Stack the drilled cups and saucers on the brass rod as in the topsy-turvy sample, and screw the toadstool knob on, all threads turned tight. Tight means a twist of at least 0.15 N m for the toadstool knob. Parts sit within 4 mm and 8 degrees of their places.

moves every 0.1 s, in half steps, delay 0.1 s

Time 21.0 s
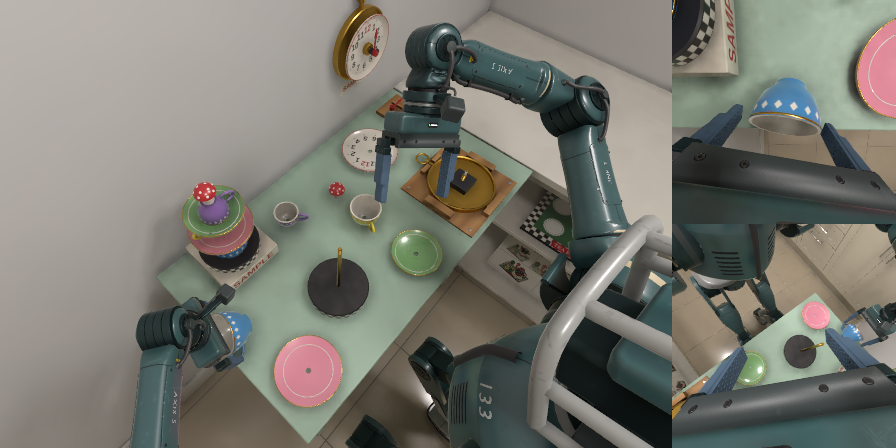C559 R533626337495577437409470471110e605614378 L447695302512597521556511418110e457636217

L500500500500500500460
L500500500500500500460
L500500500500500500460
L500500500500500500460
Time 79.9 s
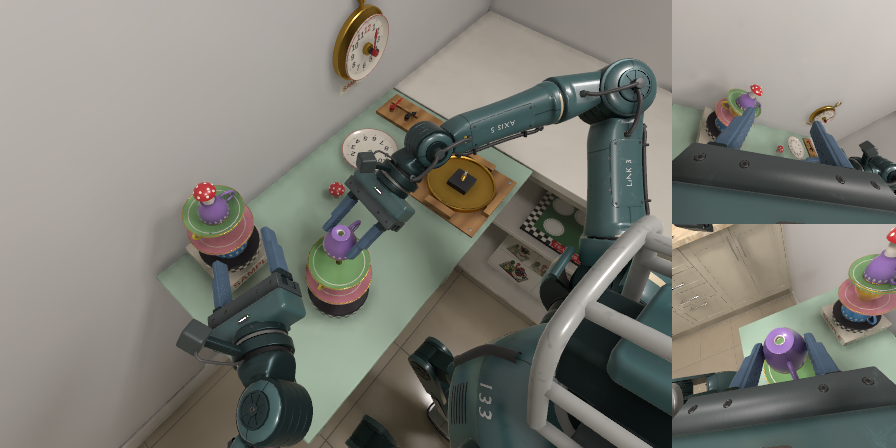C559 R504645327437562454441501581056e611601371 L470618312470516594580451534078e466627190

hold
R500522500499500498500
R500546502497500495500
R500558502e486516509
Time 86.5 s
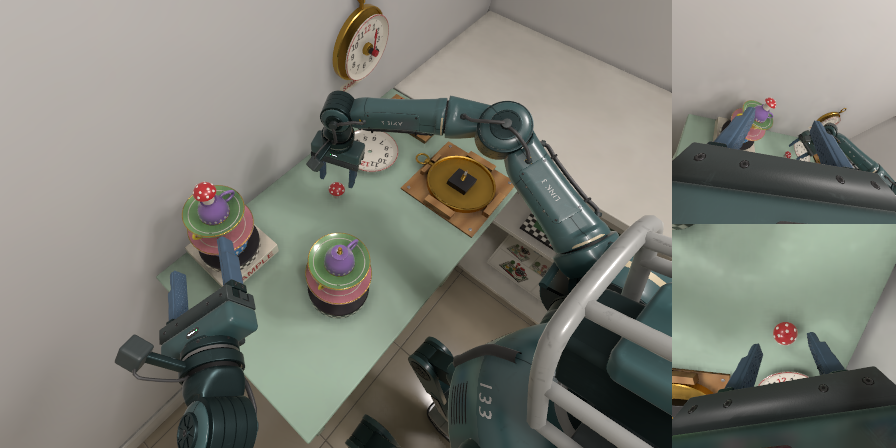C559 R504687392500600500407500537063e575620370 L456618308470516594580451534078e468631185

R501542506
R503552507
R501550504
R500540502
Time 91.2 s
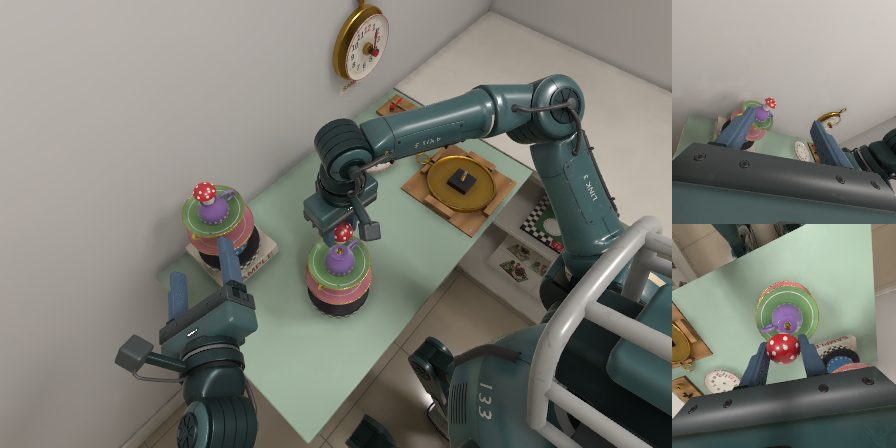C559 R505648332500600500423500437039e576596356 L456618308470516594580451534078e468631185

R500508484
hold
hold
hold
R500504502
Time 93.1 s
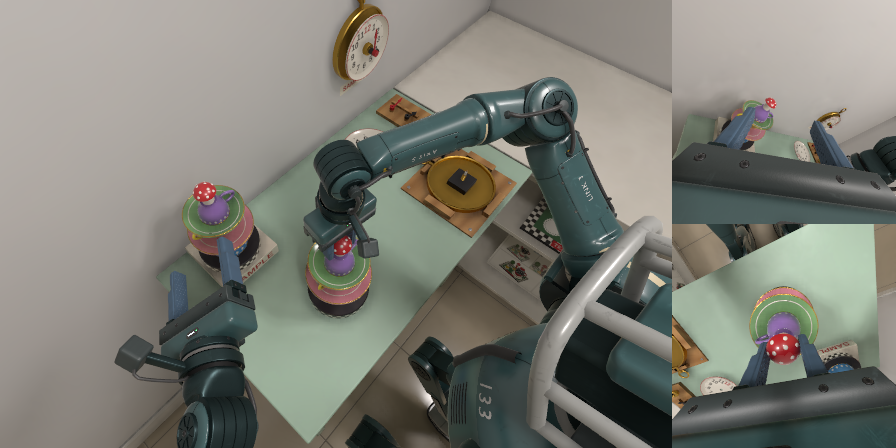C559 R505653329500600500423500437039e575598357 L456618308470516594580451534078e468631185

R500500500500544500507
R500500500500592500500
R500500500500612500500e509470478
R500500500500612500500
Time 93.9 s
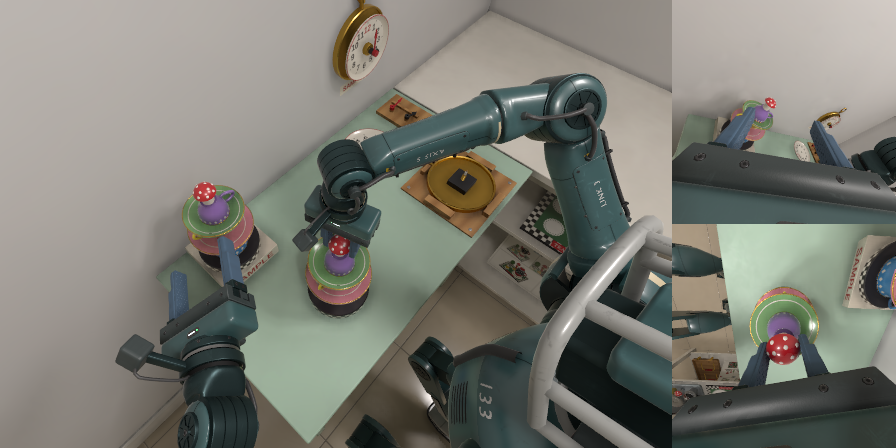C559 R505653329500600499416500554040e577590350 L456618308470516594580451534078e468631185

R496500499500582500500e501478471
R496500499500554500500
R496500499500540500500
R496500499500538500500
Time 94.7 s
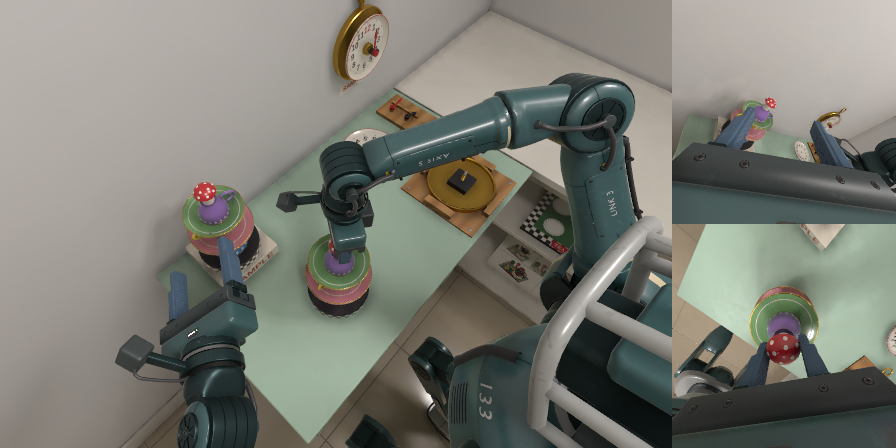C559 R506653329500600500487500599040e578583342 L456618308470516594580451534078e468631185

R494500499500610500500e498502501
R494500499500612500500e499500498
R494500501500612500500e497498493
R496500501500614500500e499500498
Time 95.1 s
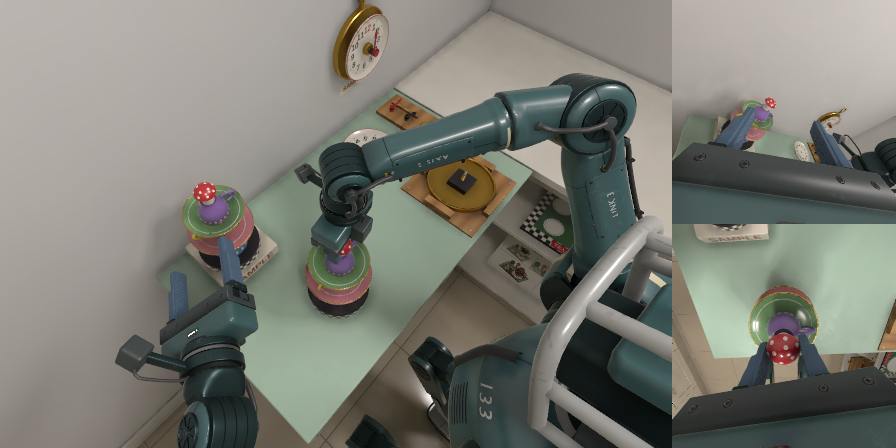C559 R506653328500600500562500579040e578583341 L456618308470516594580451534078e468631185

R496500501500614500500e499502504
R496500501500614500500e499502504
R495500503500614500500e499500498
R495500503500614500500e498502500
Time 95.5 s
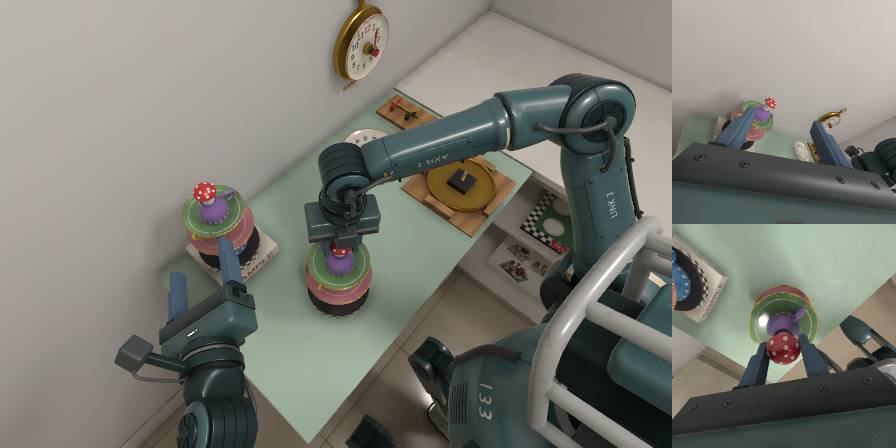C559 R505653328500600499600500507040e578583341 L456618308470516594580451534078e468631185

R497500503500614500500e498502500
R497500503500606500500
R498500501500566498500
R500500502500524498500
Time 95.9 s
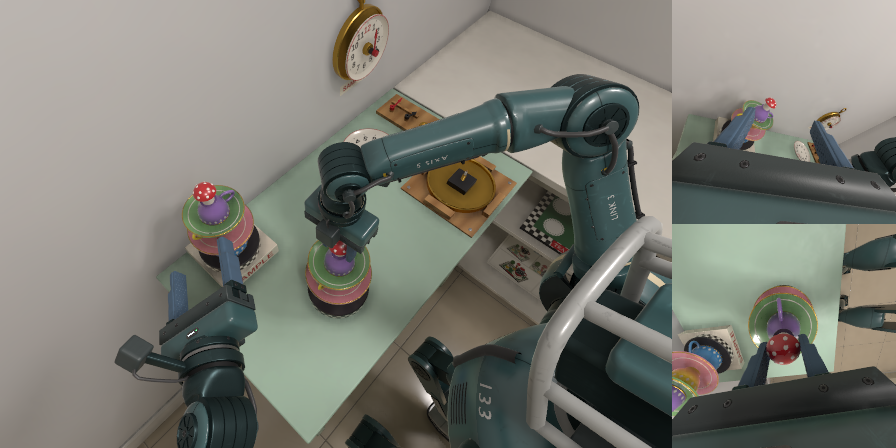C559 R505653328499600499576500435040e578582339 L456618308470516594580451534078e468631185

hold
hold
R500500502500452500511
R501500504500404500500
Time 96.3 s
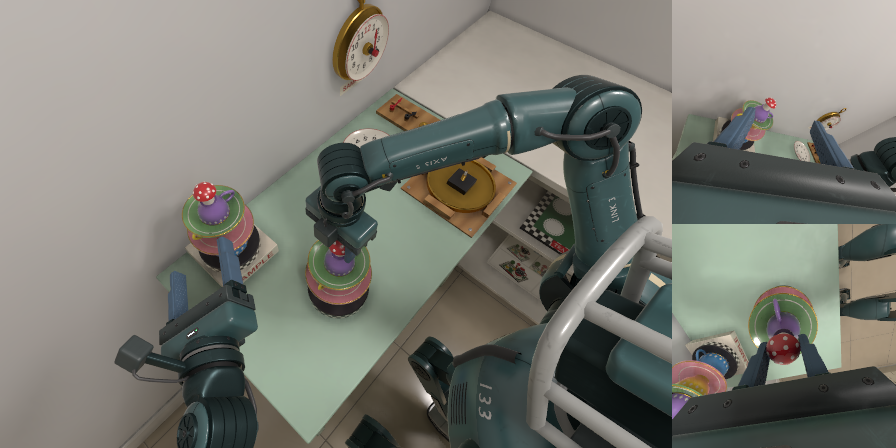C559 R505653328500600500575500434040e578582338 L456618308470516594580451534078e468631185

R501500504500382500500
R502500500500380500500
R500500500500382500500
R500502500500382500500
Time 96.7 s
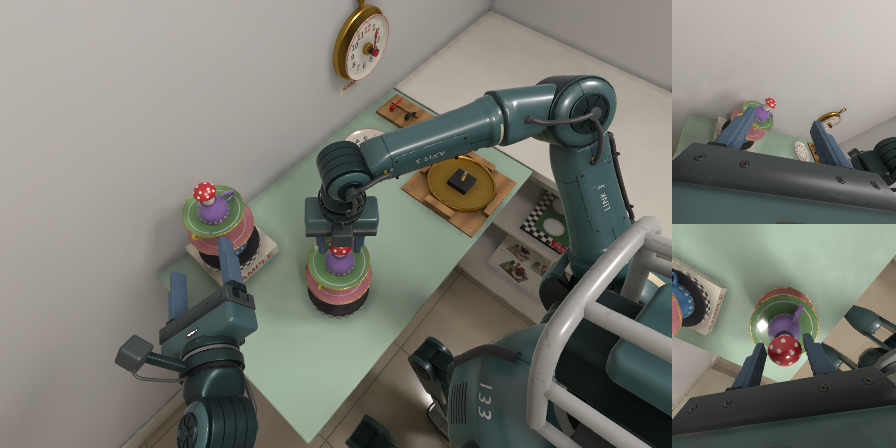C559 R505653329500600500599500513051e578587347 L456618308470516594580451534078e468631185

R500502500500382500500
R500500500500382500500e494526525
R500500502500382502500
R500500500500382502500
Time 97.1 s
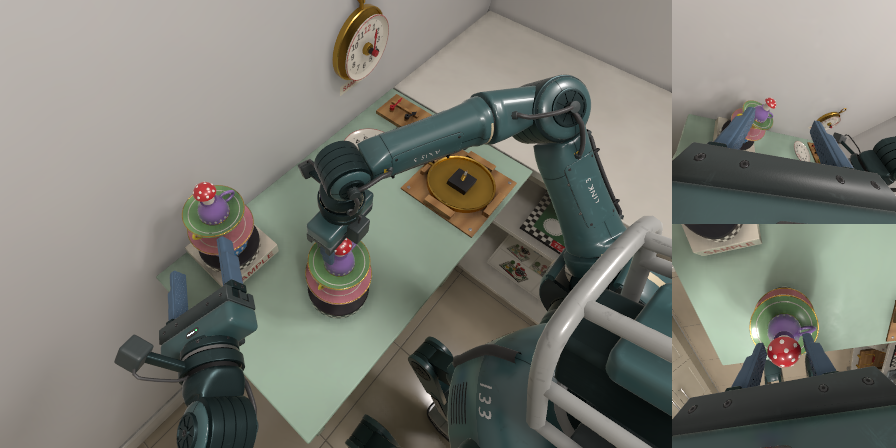C559 R505653329500600500554500584051e576594353 L456618308470516594580451534078e468631185

R500502500500382500500
R500500500502382500500e492526517
R500500500500382500500
R500500500500382500500
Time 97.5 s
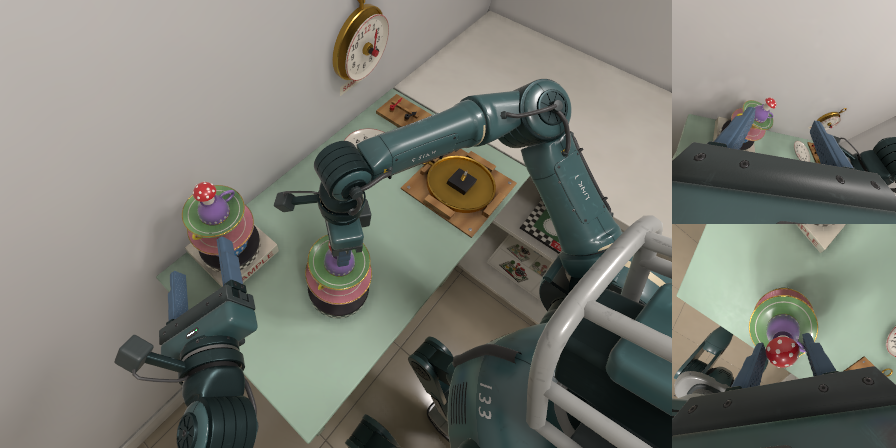C559 R505653329500600500470500596051e575600358 L456618308470516594580451534078e468631185

R500502502500382500500e493524513
R500502500500380500500
R500500500500380500500
R500500500500382500500
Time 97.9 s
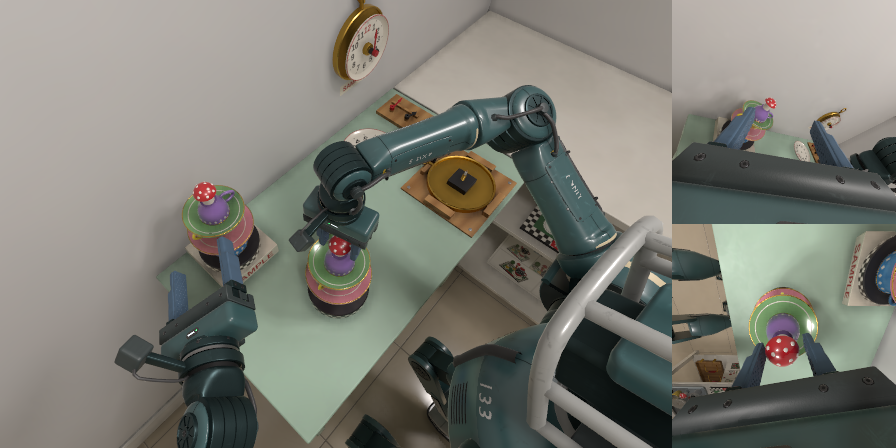C559 R505654329500600500408500538051e573605361 L456618308470516594580451534078e468631185

R500500500500382500500
R500500500500382500500e496518507
R502500500500382500500
R500500500500382500500
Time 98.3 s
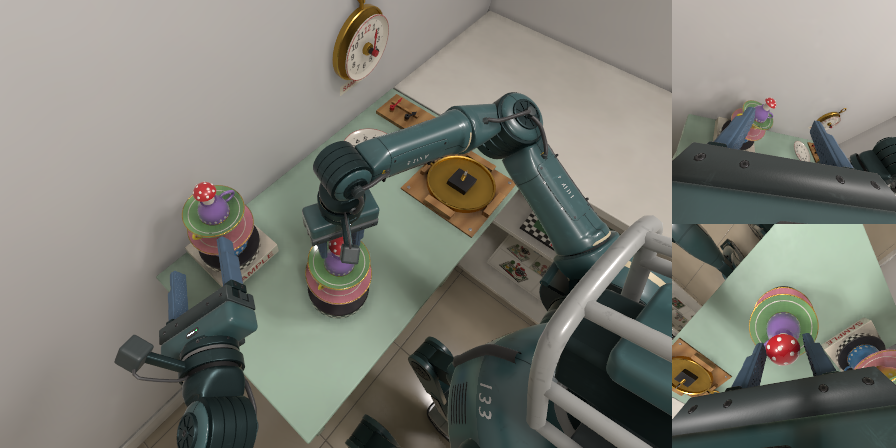C559 R505653329500600500411500454051e571611363 L456618308470516594580451534078e468631185

R500500500500382500500
R500500500500398500485
R500502500500478500500
R500500500500566500500e507484497
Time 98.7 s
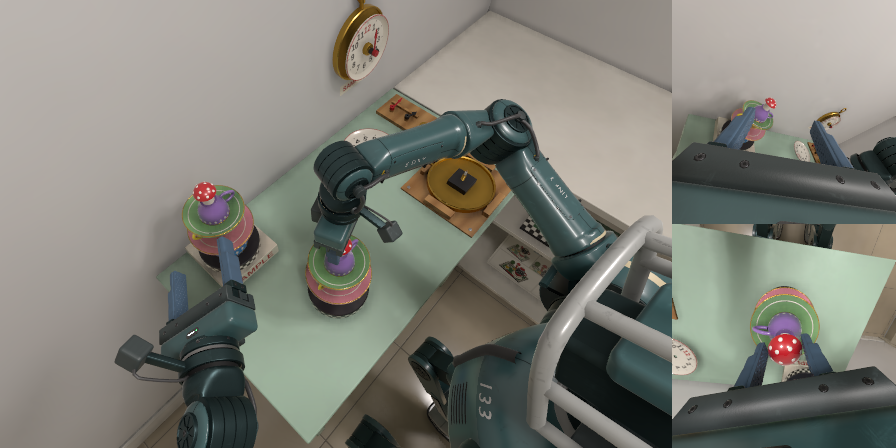C559 R505653329500600500466500406043e570615364 L456618308470516594580451534078e468631185

R501500502500612500500
R501500502500620500500
R500500502500622498500e508476492
R500500502500622500500
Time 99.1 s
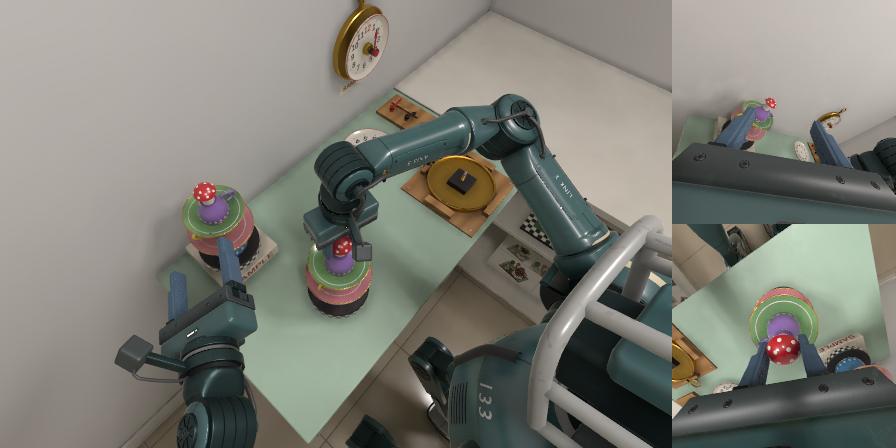C559 R505653329500600500410500457040e571612364 L456618308470516594580451534078e468630184

R500500502500620500500
R498500501500620500500e509472488
R498500501500620500500
R498500501500620500500
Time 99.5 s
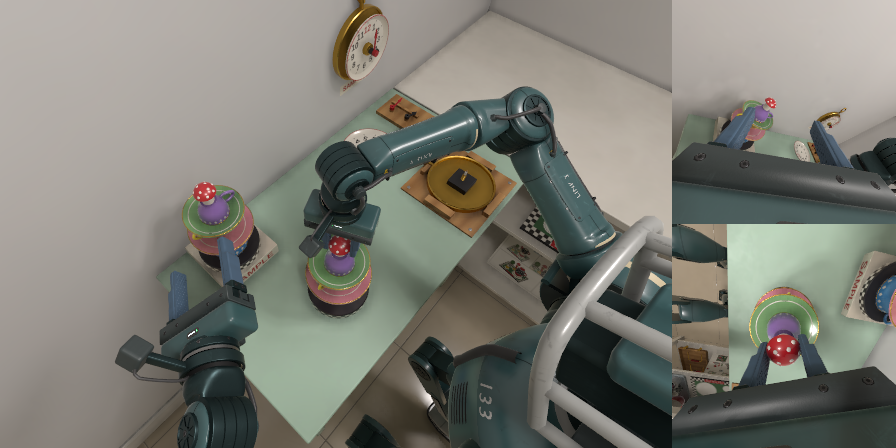C559 R505654329500600500409500542040e573607362 L456618308470516594580451534078e468631185

R498500501500620500500
R496500501500620500500e506470483
R496500501500620500500
R496500501500622500500
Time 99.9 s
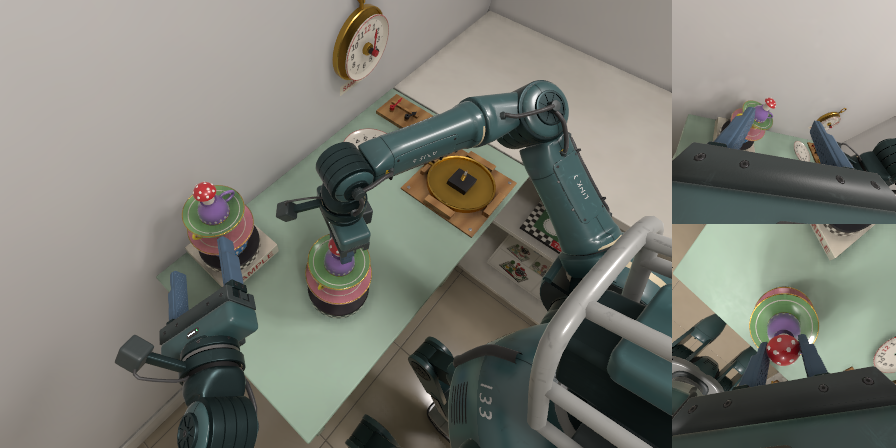C559 R505654329500600500474500597040e574601359 L456618308470516594580451534078e468631185

R496500501500622500500e507468477
R495500503500620500500
R495500503500620500500
R495500503500620500500e507468471
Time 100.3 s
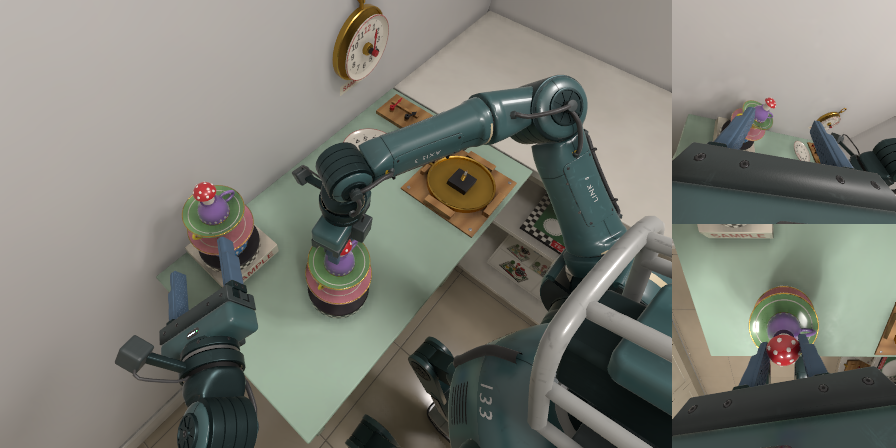C559 R505654328500600499558500581040e576595355 L456618308470516594580451534078e468631185

R495500503500620500500
R495500503502620500500
R497500503502620500500
R497500503500620498500
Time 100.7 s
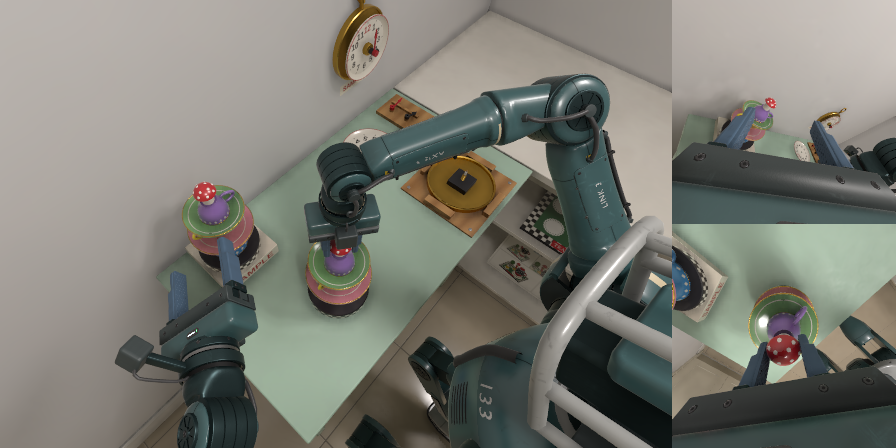C559 R505654328500600499600500507040e577589349 L456618308470516594580451534078e468631184

R497500503500622498500e502470455
R500500502500614498500
R500498502500572500500
R500498502500526500500
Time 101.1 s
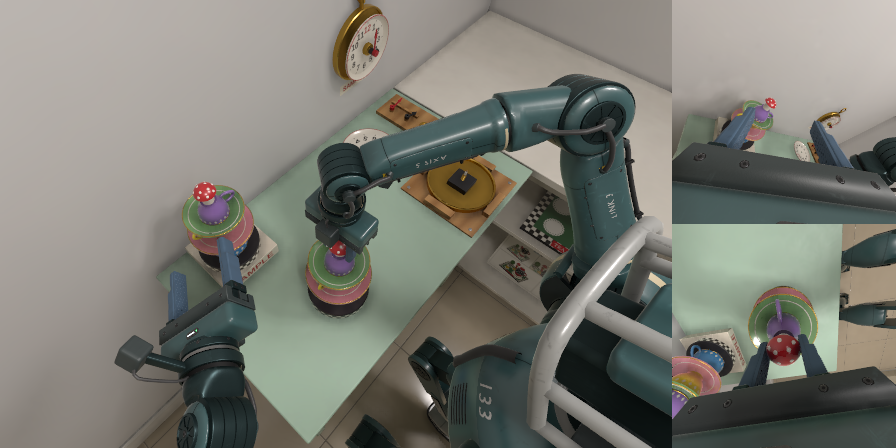C559 R505654329500600499573500431040e578583340 L456618308470516594580451534078e468631185

hold
hold
R500498502500452500511
R500498502500402500500
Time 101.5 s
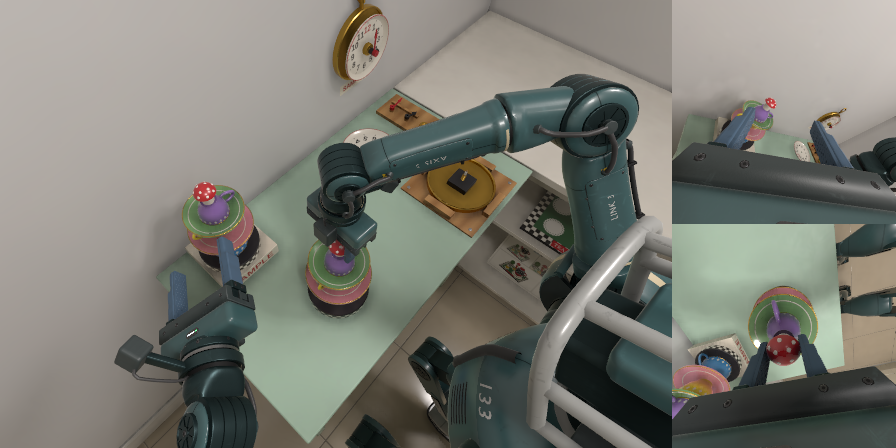C559 R505654329500600499572500431040e578582339 L456618308470516594580451534078e468631185

R500500502500382500500
R500502500500380500500
R500500500500380502500e496526532
R500500500500380502500
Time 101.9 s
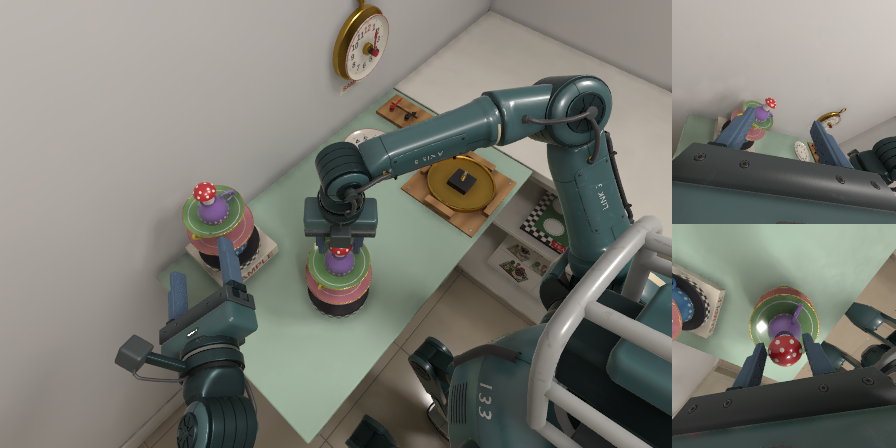C559 R505654329500600499600500510051e577588347 L456618308470516594580451534078e468631185

R502500500502380500500
R502502500502380500500
R500502500500382500500
R500500500500382500500
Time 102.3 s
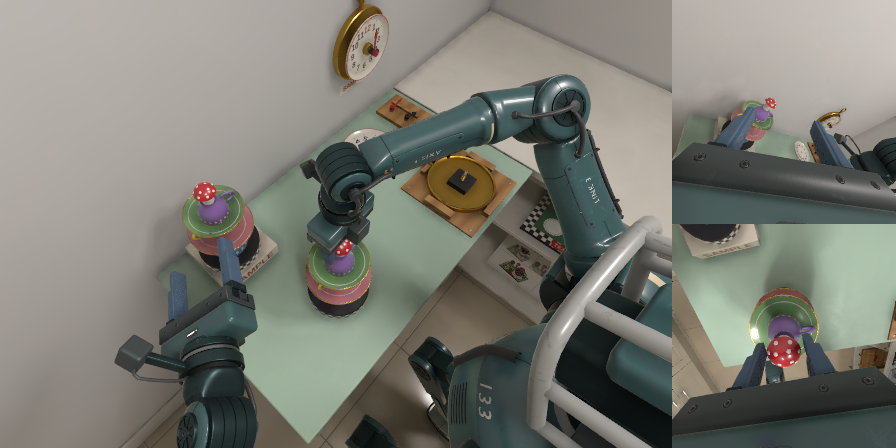C559 R505654329500600500556500583051e576594354 L456618308470516594580451534078e468631185

R500500502500380500500e493526519
R500500500500380500500
R500500500500380500500
R500500500500380500500
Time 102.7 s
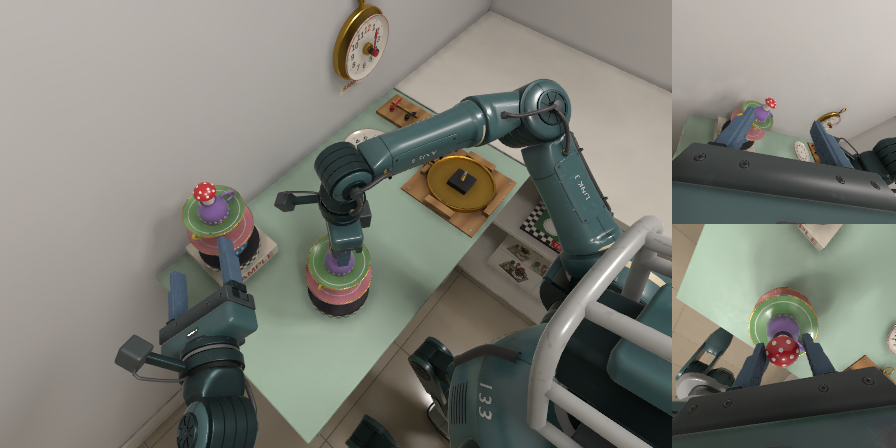C559 R505654329500600500472500596051e575600358 L456618308470516594580451534078e468631185

R500502500500380500500e493524513
R500502500500380500500
R500500500500380500500
R500500500500382500500
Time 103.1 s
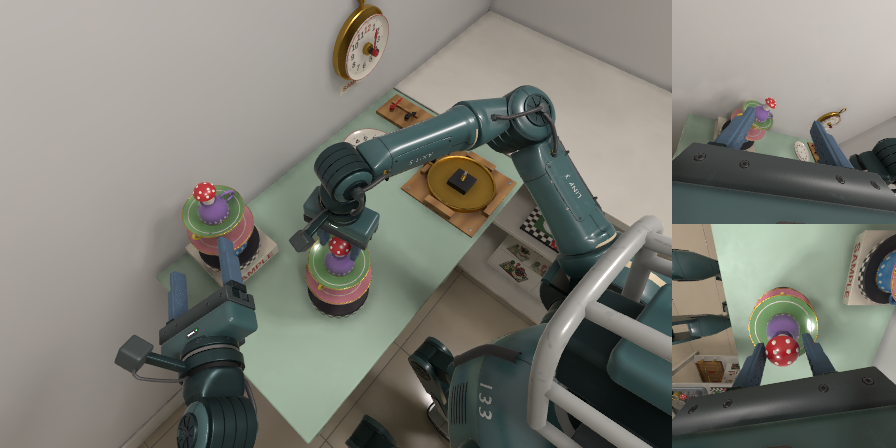C559 R505654329500600500408500539051e573606361 L456618308470516594580451534078e468631185

R500500500500382500500
R500500500500380500500e494520507
R500500502500380500500
R500500500500380500500
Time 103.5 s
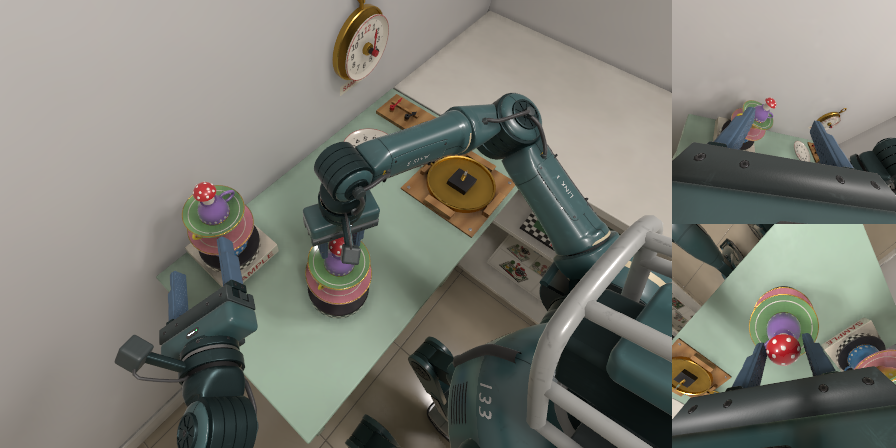C559 R505654329500600500411500454051e571611363 L456618308470516594580451534078e468631184

R500502500500380500500
R500502500500396500486
R500500500500478500500e499496498
R500500500500566500500
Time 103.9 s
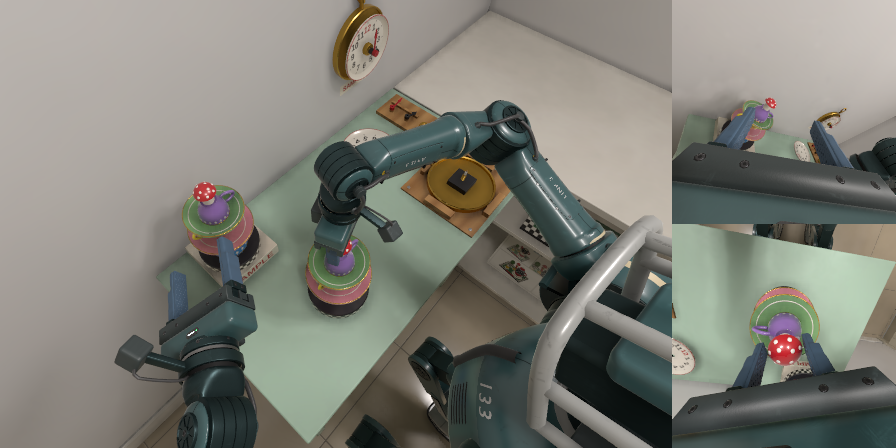C559 R505654329500600499467499406046e570616365 L456618308470516594580451534078e468631184

R501500502500612498500
R501500502500622498500
R500500502500624500500e508474492
R500500502502622500500
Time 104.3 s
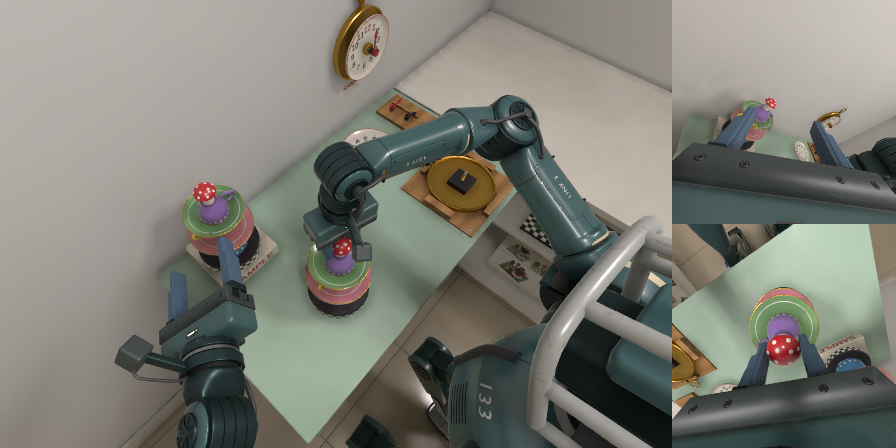C559 R505654329500600499410499457040e571613364 L456618308470516594580451534078e468631185

R500500502500622498500
R498498501500622500500
R498498501500622500500e507470487
R498498501500622500500
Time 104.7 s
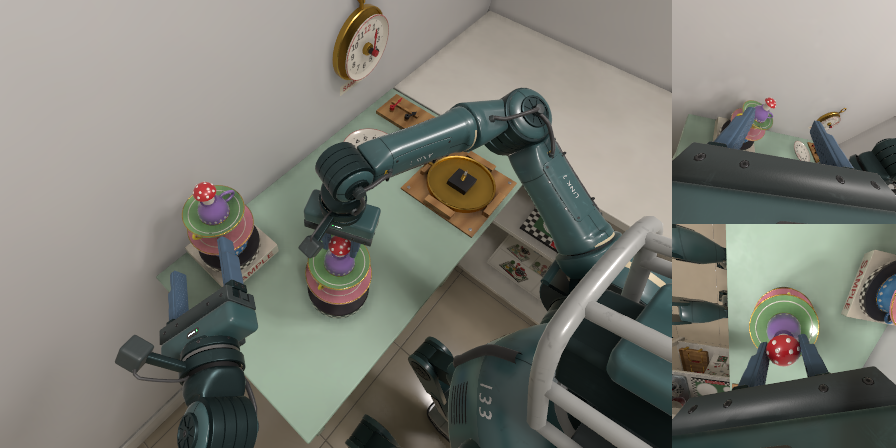C559 R505654329500600500410500543040e573608362 L456618308470516594580451534078e468631185

R498498501500622500500
R496498501500622500500e507470481
R496498501498622500500
R496498501498620500500
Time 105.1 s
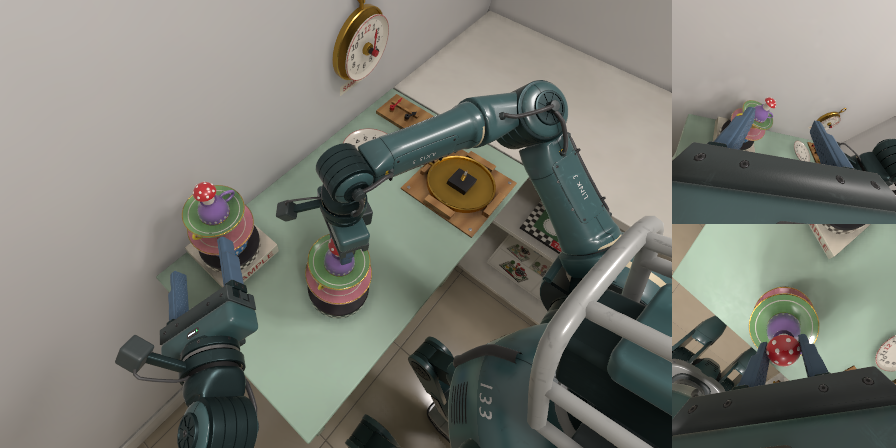C559 R505654329500600500477500597040e574601359 L456618308470516594580451534078e468631185

R496498501500620500500e507468477
R495498503500622500500
R495498503500622500500
R495498503500622500500
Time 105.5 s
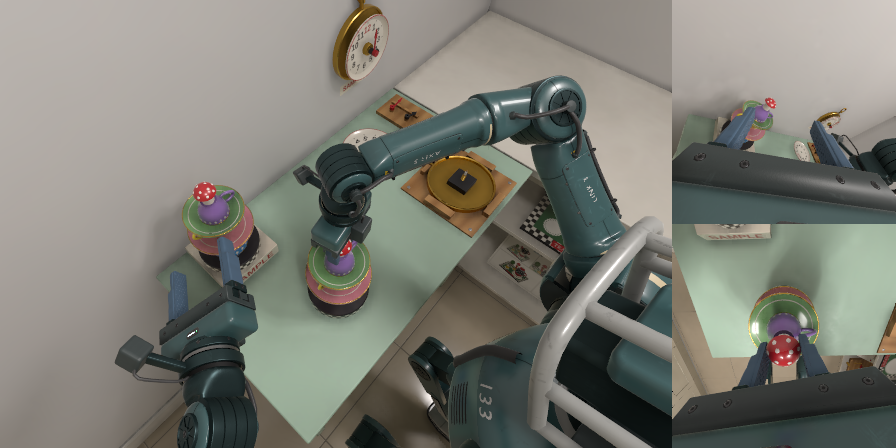C559 R505654328501600499561500580040e576595355 L456618308470516594580451534078e468631185

R495498503502622500500e506464466
R495498503502622500500
R497498503502622500500
R497498503500620498500
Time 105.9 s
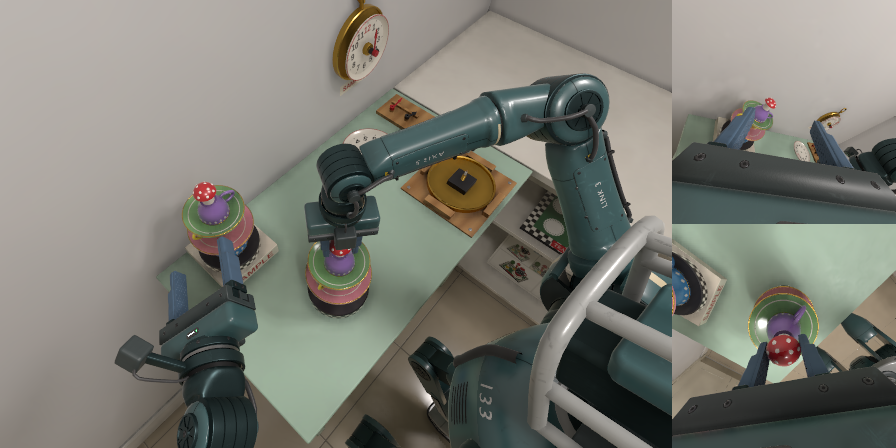C559 R505654328500600499600500503040e577589349 L456618308470516594580451534078e468630185

R497498503500620498500
R500498502500614498500e501472453
R500498502500574500500
hold
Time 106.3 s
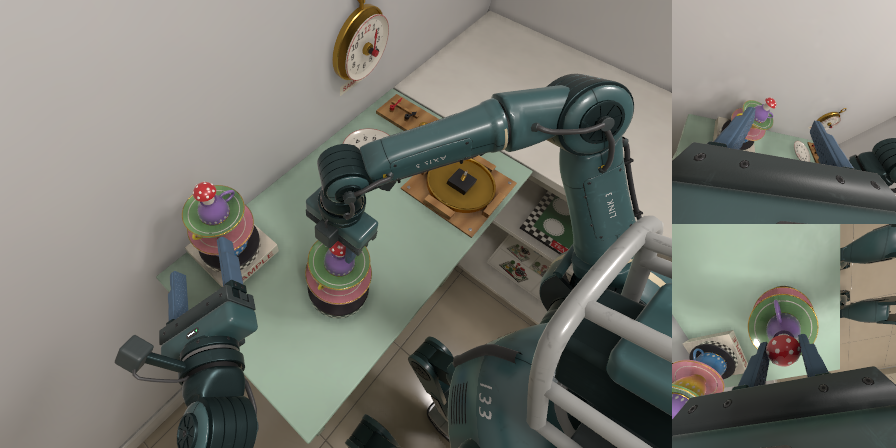C559 R505654329500600500570500428040e578583341 L456618308470516594580451534078e468631185

hold
hold
R500498502500450500511
R500498502500402500500
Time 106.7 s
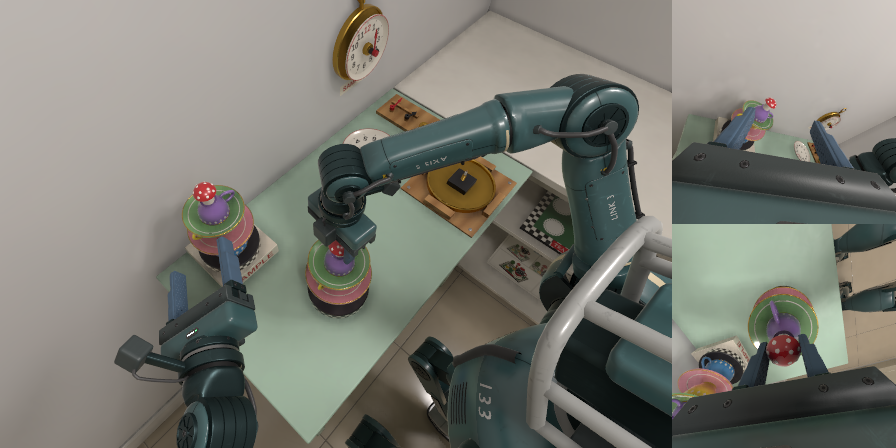C559 R505654329500600500569500427040e578582339 L456618308470516594580451534078e468631185

R500498502500380500500
R500500500502380500500
R500500500502380500500
R502502500500378500500e495528530
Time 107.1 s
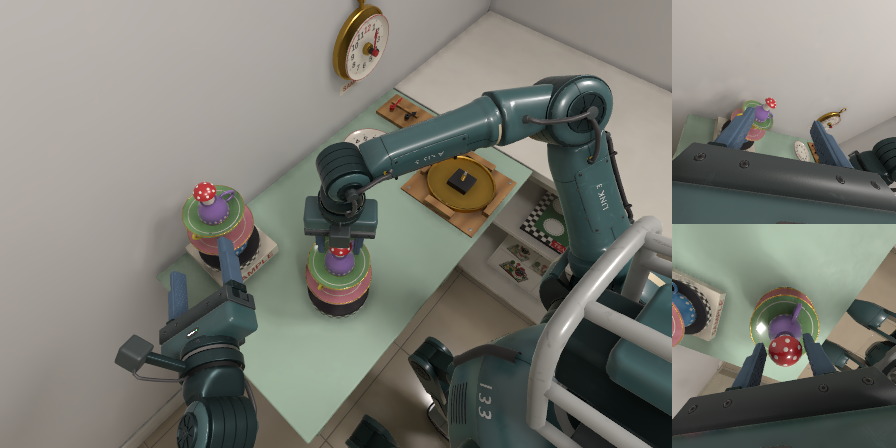C559 R505654329500600500600500505051e577588347 L456618308470516594580451534078e468631185

R500502500500378500500
R500500500500380500500
R500500500500380500500
R500500500500380500500
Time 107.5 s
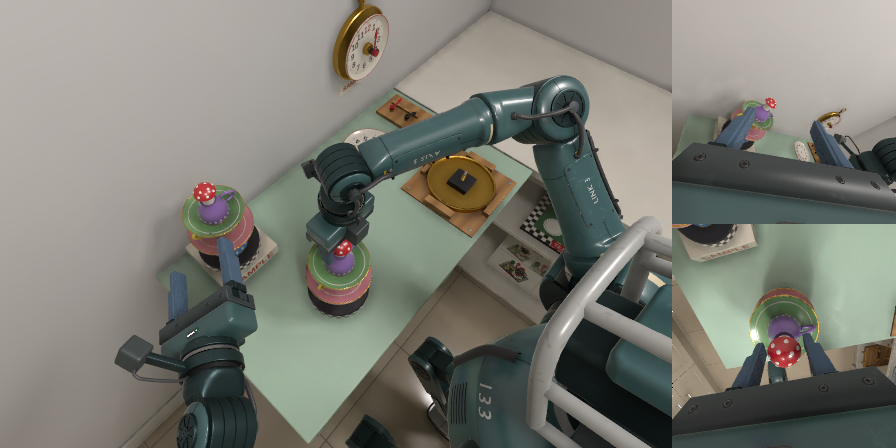C559 R505654329500600500559500581051e576594354 L456618308470516594580451534078e468631185

R500502500500380500500e493526521
R500500502500378500500
R500500500500378500500
R500502500500380500500
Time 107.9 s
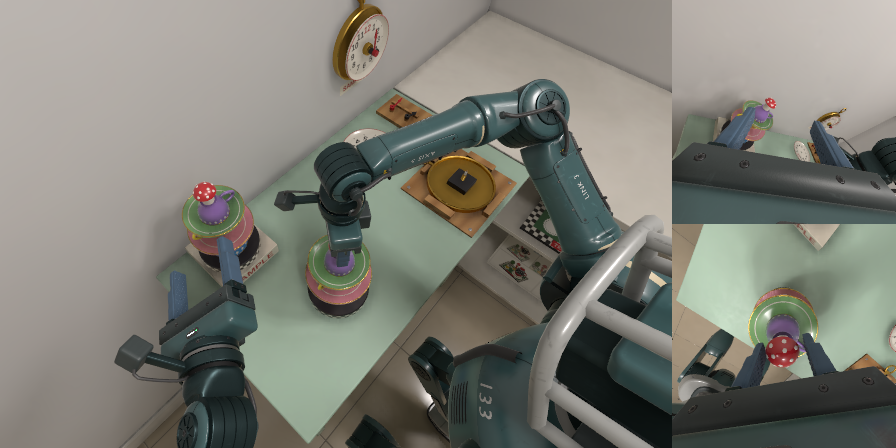C559 R505654329500600500474500596051e574600359 L456618308470516594580451534078e468630184

R500502500500380500500e495526513
R500500500500380500500
R500500500500378500500
R500500500500378500500
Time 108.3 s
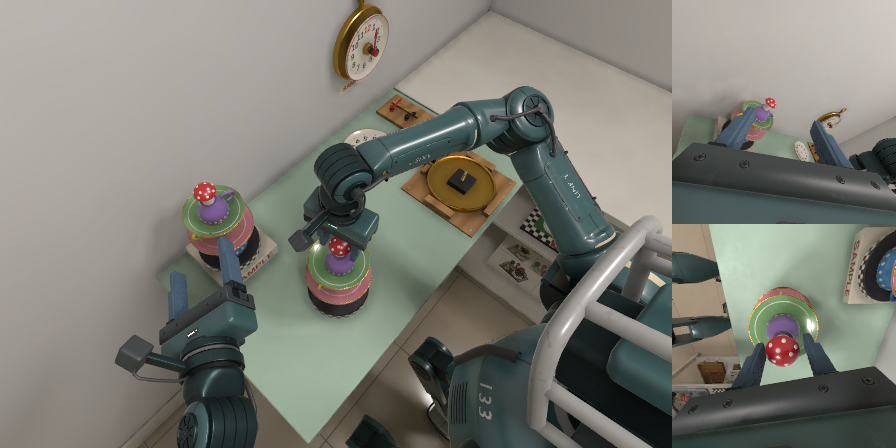C559 R505654329500600500409500541051e573606362 L456618308470516594580451534078e468631184

R500500500500380500500e494520507
R500500500500380500500
R500500502500378500500
R500500500500378500500
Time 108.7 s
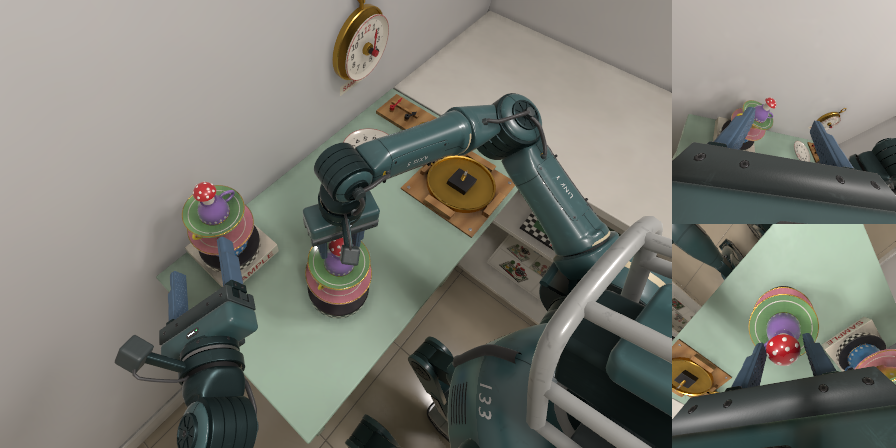C559 R505654329500600500411500455051e571611363 L456618308470516594580451534078e468631185

R500502500500380500500e493518504
R500502500500396500485
R500500500500478500500
R500500500500568500500
